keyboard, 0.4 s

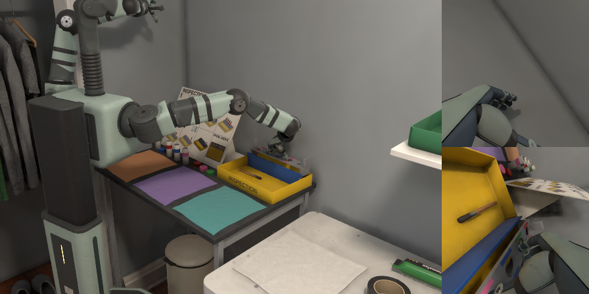R 235 671 1544, 26 94 22, -66 1 75, 48, tips 13 -2 105, 13 80 106, 5 38 53, -8 36 47. L -282 127 1844, 26 58 77, 19 75 -63, 80, tips 12 7 104, 18 -85 106, 3 -86 105, -11 -86 102. Base. Camera 757, 0 38 93, 100 0 0

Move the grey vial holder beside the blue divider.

R> f9 x15 L> x1
